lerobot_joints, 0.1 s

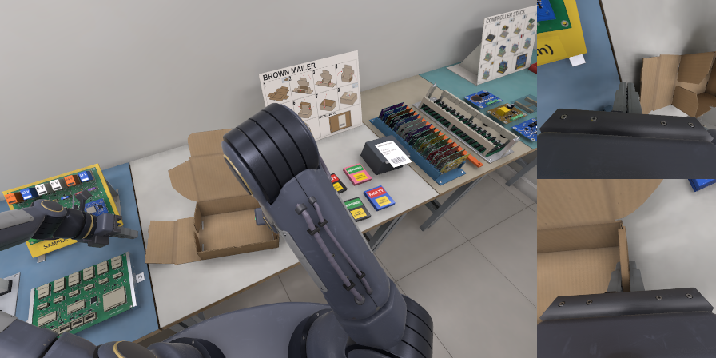R joints -49 60 -38 125 1 -17 27, 453 -94 835, 52 0 -86, 0 -100 0, 9. L joints 51 42 23 98 -3 40 -35, 449 325 845, 16 -50 -85, -7 -87 49, 1. Torso joints 538. Base. Head -10 52. Camera 46 -11 1545, 61 -11 -79, -17 -98 0
{"right_j1.pos": -49.0, "right_j2.pos": 60.0, "right_j3.pos": -37.6, "right_j4.pos": 124.6, "right_j5.pos": 1.0, "right_j6.pos": -17.3, "right_j7.pos": 26.9, "right_grip.pos": 8, "left_j1.pos": 50.8, "left_j2.pos": 41.7, "left_j3.pos": 23.4, "left_j4.pos": 98.3, "left_j5.pos": -2.5, "left_j6.pos": 40.2, "left_j7.pos": -34.6, "left_grip.pos": 1, "t1.pos": 538.4, "forward.pos": 0.0, "left.pos": 0.0, "turn_left.pos": 0.0, "pan.pos": -10.0, "tilt.pos": 51.9}

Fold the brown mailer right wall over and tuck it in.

{"right_j1.pos": -48.0, "right_j2.pos": 61.9, "right_j3.pos": -36.8, "right_j4.pos": 124.2, "right_j5.pos": 1.3, "right_j6.pos": -18.7, "right_j7.pos": 27.2, "right_grip.pos": 5, "left_j1.pos": 50.7, "left_j2.pos": 41.7, "left_j3.pos": 23.3, "left_j4.pos": 98.1, "left_j5.pos": -2.6, "left_j6.pos": 40.2, "left_j7.pos": -34.5, "left_grip.pos": 5, "t1.pos": 538.0, "forward.pos": -0.1, "left.pos": 0.1, "turn_left.pos": 0.0, "pan.pos": -10.2, "tilt.pos": 51.9}
